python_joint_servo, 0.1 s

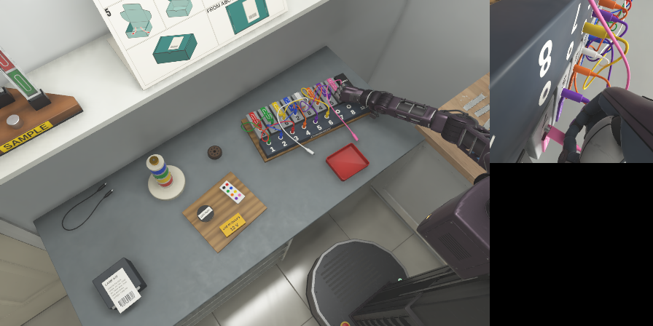R joints 42 34 -57 56 44 2 -58, 683 -241 75, 84 -34 -43, 40 91 7, 0, tips 14 33 90, 16 41 91, 5 38 53, -9 36 47, -18 35 43. Torso joints 846. Base. Camera 174 565 1261, 35 -23 -91, -58 -82 -2
arm.servo_j([0.738, 0.597, -1.002, 0.980, 0.766, 0.034, -1.018])
arm.gripper.move(0.000)
arm.move_thumb(0.014, 0.033, 0.090)
arm.move_index(0.016, 0.041, 0.091)
arm.move_middle(0.005, 0.038, 0.053)
arm.move_ring(-0.009, 0.036, 0.047)
arm.move_little(-0.018, 0.035, 0.043)
torso.move(0.846)
base.move(0.000, 0.000, 0.000)

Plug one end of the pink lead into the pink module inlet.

arm.servo_j([0.736, 0.599, -0.993, 0.990, 0.763, 0.024, -1.021])
arm.move_thumb(0.015, 0.030, 0.089)
arm.move_index(0.015, 0.047, 0.090)
arm.move_middle(0.005, 0.038, 0.056)
arm.move_ring(-0.009, 0.035, 0.049)
arm.move_little(-0.017, 0.033, 0.046)
